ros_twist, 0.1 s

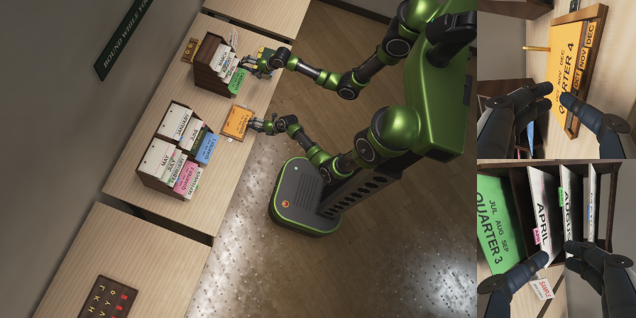R 653 -275 171, 91 -3 -42, 42 -2 91, 18, tips 0 -18 145, 12 17 146, -12 17 146. L 521 -20 53, 91 -2 -42, -42 1 -91, 8, tips 0 12 144, 12 -13 146, -12 -12 146. Base. Camera 434 808 1723, 5 -35 -94, -94 -32 7

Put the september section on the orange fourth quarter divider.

right_twist: {linear: {x: -0.004, y: 0.001, z: 0.003}, angular: {x: 0.00, y: 0.00, z: 0.00}}
right_gripper: {position: 0.018}
right_thumb: {thumb_x: 0.000, thumb_y: 0.000, thumb_z: 0.000}
right_index: {index_x: 0.000, index_y: 0.000, index_z: 0.000}
right_middle: {middle_x: 0.000, middle_y: 0.000, middle_z: 0.000}
left_twist: {linear: {x: 0.017, y: 0.218, z: 0.035}, angular: {x: -0.01, y: 0.05, z: 0.00}}
left_gripper: {position: 0.019}
left_thumb: {thumb_x: 0.000, thumb_y: 0.000, thumb_z: 0.000}
left_index: {index_x: 0.000, index_y: 0.000, index_z: 0.000}
left_middle: {middle_x: 0.000, middle_y: 0.000, middle_z: 0.000}
cmd_vel: {linear: {x: 0.000, y: 0.000}, angular: {z: 0.00}}
